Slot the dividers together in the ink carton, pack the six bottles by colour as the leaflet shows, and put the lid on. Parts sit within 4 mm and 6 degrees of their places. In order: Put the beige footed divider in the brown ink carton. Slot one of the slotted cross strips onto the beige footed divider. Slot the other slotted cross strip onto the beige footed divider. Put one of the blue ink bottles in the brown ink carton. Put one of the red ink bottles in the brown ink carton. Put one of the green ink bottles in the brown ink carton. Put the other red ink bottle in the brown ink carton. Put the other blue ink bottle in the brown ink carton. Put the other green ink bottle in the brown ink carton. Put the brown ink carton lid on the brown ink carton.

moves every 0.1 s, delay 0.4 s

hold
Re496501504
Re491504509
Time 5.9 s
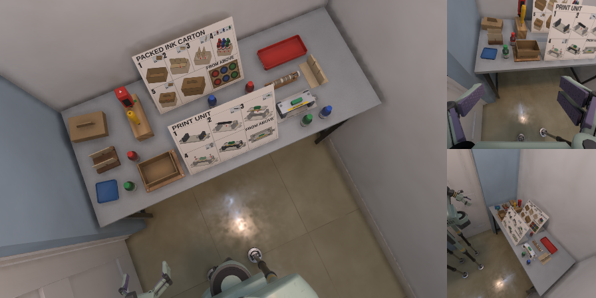C578 R431753206489566574596488524120e442797129

Re491504510
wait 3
B500499500
B502495500
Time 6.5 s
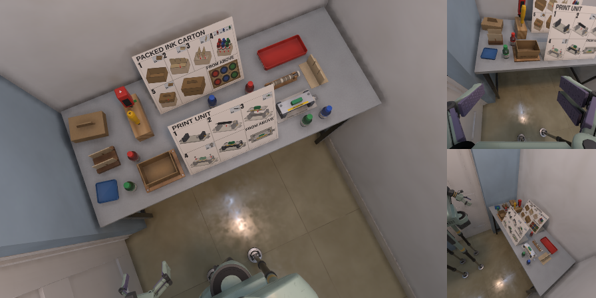C578 R431753206489566574596488524120e440798132

B505489500
B508482500
B510475500
B512469500
B514465500
B516462500
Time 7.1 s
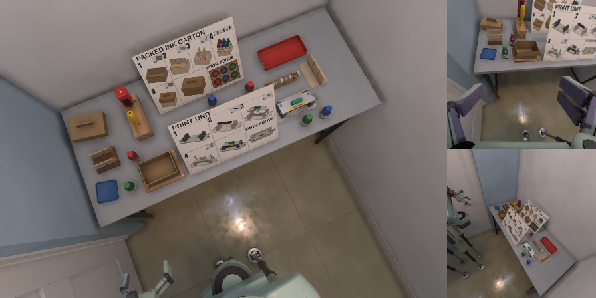C578 R433753207490566574596488524120e441798134

B517459500
B518458500
B517458500
B517459500
B516462500
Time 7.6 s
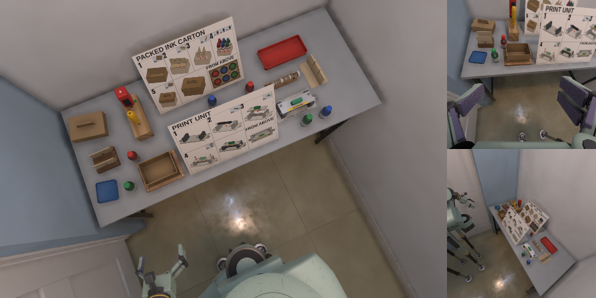C578 R445753220490566574596488524120e453798147

B515465499
B512470499
B510474500
B508480500
B506487500
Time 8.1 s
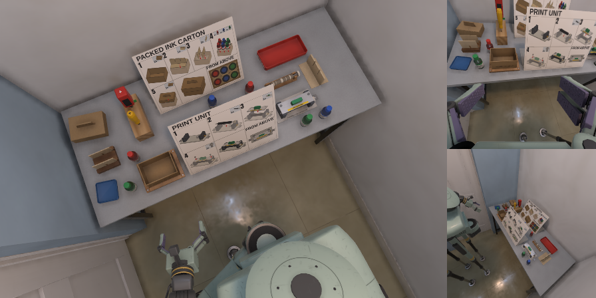C578 R461753238489566574596488524120e469798164

hold
hold
hold
hold
hold
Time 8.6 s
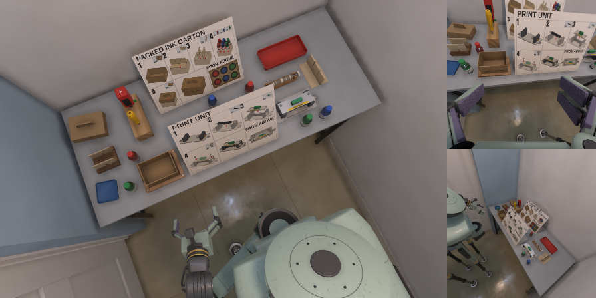C578 R470753248489566574596489524120e478798174

hold
R499489508502499501460e504488491
R499479519505497502460e508477484
R499476534507496503460e505471486
R498478546508496503460e494474497
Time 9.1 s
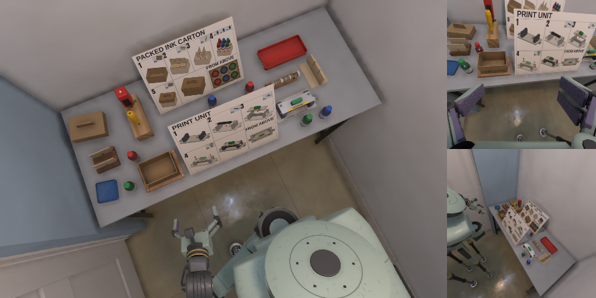C578 R470753248490566574596488524120e478798174

R498482552507497503460
R500485554506498503460
R502488554506499503460
R503489556506499503464
R504490556505499502500
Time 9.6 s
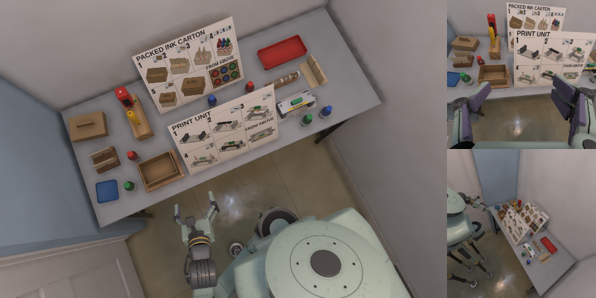C578 R469744261484560579595489528099e478787170

R506491555504499502500
R508493554503500502500
R510494555503501502500
R512495556
R514496556
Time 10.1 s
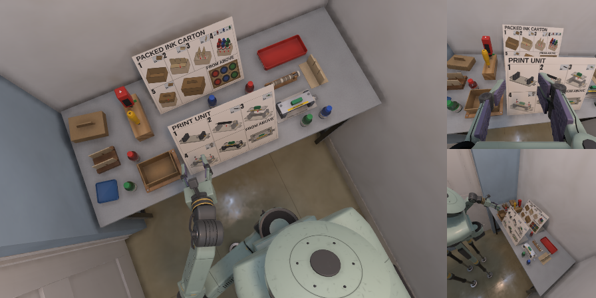C578 R470737290479552583595491529053e466772180

R517497553501501501500
R520498552
R523499551500502501500e490473551
R525500549499502501500e493476554
R529502548498502501500
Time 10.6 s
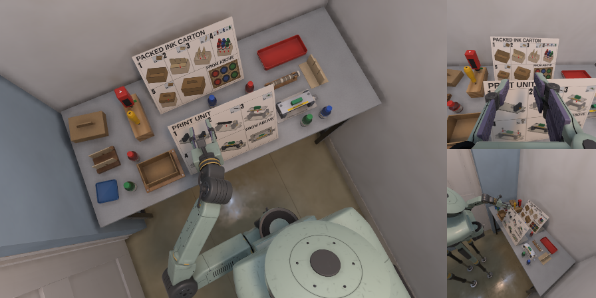C578 R475735318479550584595492529045e457754198

R533503546498502500500
R537504543497502500500e504479557
R539506541497502500500e503493567
R541507538496502500500e505503572
R543508537496501499500e511503571
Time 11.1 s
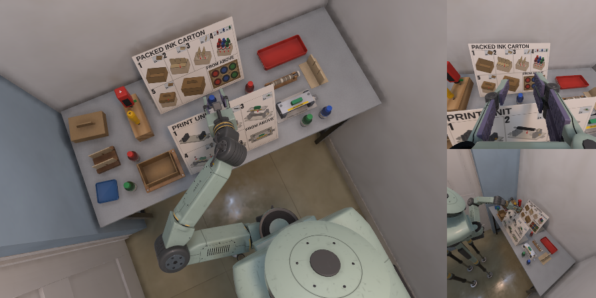C578 R487734344481551584596494526045e453739224

R544509533495501499500e516505567
R546511531494501499500e521503563
R546512528494501499500e525505559
R548513527494501500500e530501554
R548515525493501499500e533496547
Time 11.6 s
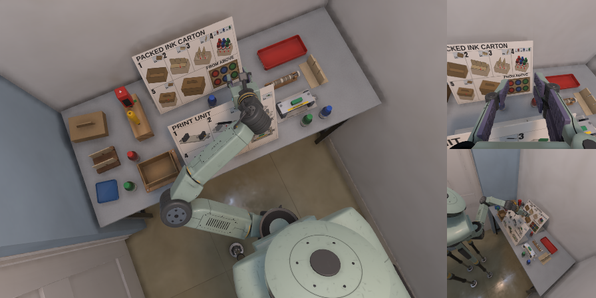C578 R508738365483557580597495524045e456734257

R547515523492501499500e535492540
R547516521492500499500e538500542
R549518520492500499500e541511545
R549521519491500498500
R548522518491499498500
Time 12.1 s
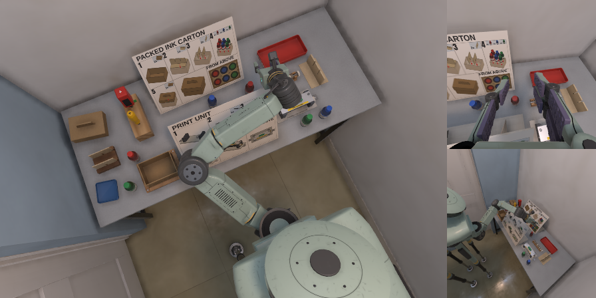C578 R532744380486567573597496523045e471735288

R546522517491498498500
R547525517490498498500
R545528516489497498500
R544531515488496497500
R541532514488496497500
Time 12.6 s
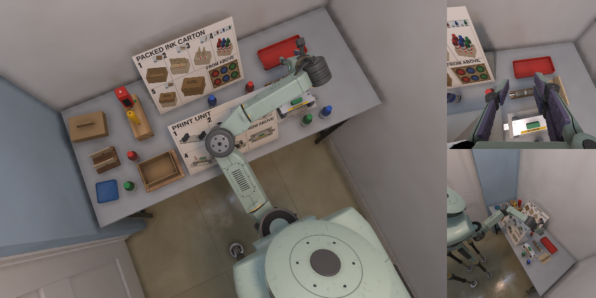C578 R557754391487578561597498524045e493736308

R540534513489495496500
R539538512488494495500
R536539512488493495500
R528534509491495497500
R520526506496497498500
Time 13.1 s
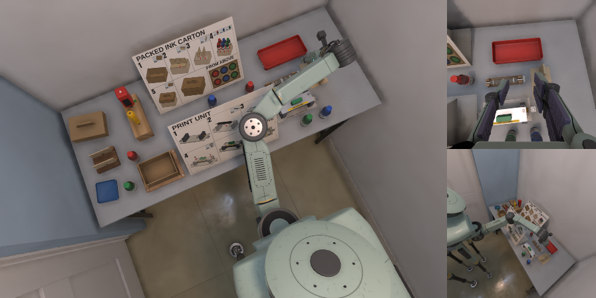C578 R581769399487590542595500531045e520741321

R510514504499499499500
hold
hold
hold
hold
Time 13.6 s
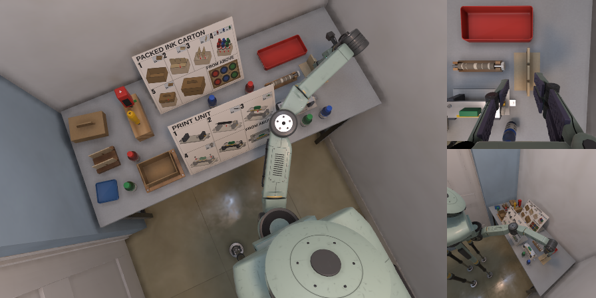C578 R598787404489597524592501539045e545749325

R502512509
R504523516
R503529514
R501526508501500500481
R499525504
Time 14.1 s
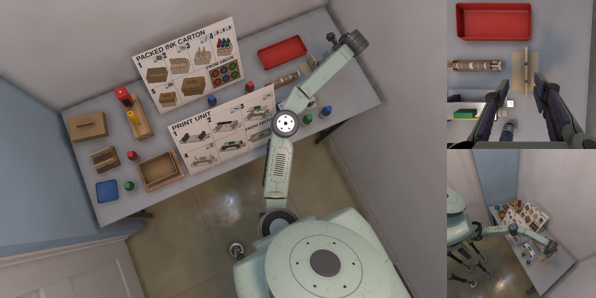C578 R599788404490597524592500540045e547751325

R499524503
R499520502
R499513502
R499507501
R499504501
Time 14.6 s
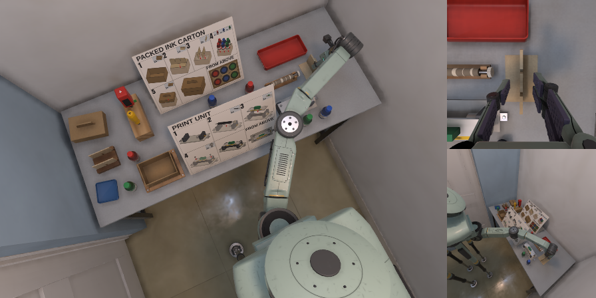C578 R600801410490597524592500540038e550756325

R500502500
hold
R500500500
R500500500500500500474
hold
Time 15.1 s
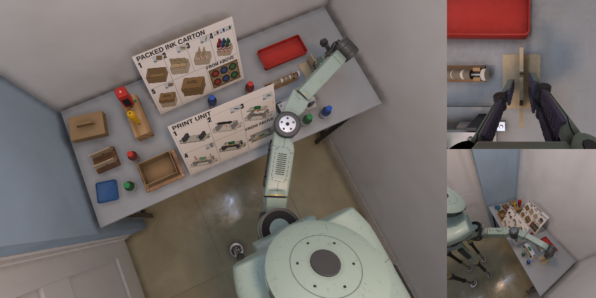C578 R599808410490597524592500540026e549760326

R500500500
hold
hold
hold
hold
hold
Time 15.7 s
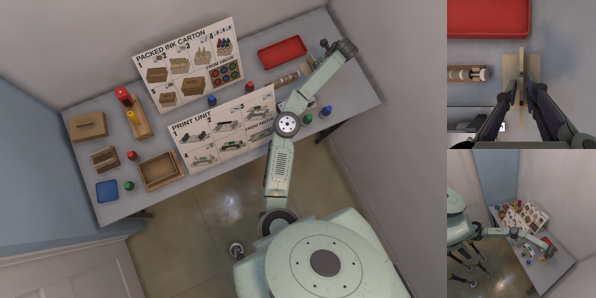C578 R599808410490597524592500540013e549760326

R500498500
R500487500
R500474500
R500459500
R501451500
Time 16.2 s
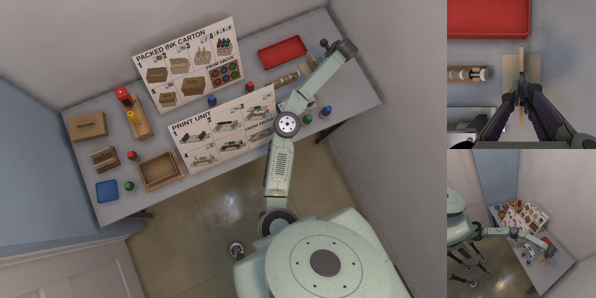C578 R599808410490597524592500540005e549760326

R501451499
R500458499
R500477500
R500492500
hold
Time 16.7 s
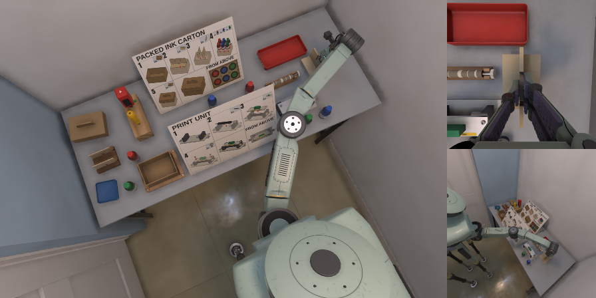C578 R599793411490597524592500540005e554752324

hold
R500496488499500499500
R501492473497501499500
R498490459496501498500
R497492449495500498500
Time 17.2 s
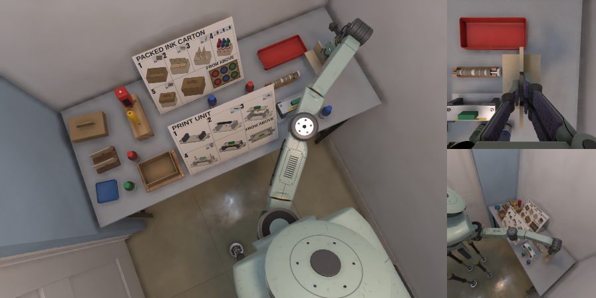C578 R599781410490597524592500540005e560746321

R493494443495498498500
R491495441495497498500e453491496
R488496443495496498500e458488493
R485497442495494499500
R482497444495493499500
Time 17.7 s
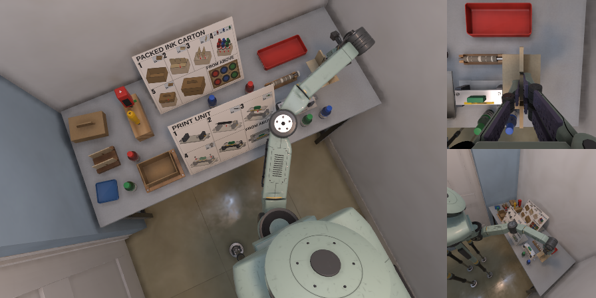C578 R599778395492597521592499539005e540745324

R479497444496492498500e462491487
R476497446496491498500e461485482
R473498447496490499500e461486480
R469498450496489499500
R466498453497488499500
